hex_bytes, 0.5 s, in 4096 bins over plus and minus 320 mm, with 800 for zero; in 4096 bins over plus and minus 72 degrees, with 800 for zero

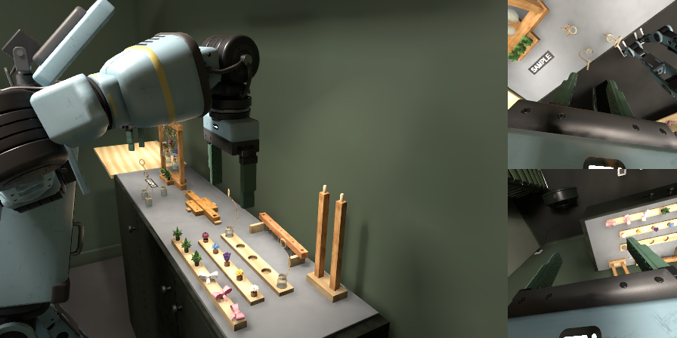R -38 232 607, 0 100 1, -48 0 88, 110. L -435 370 1398, 0 100 -2, -35 -2 -94, 51. Base. Camera 602, 0 31 95, 100 -1 0

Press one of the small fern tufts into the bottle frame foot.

8008008008008008000007FA8037F78008008008A6800829800
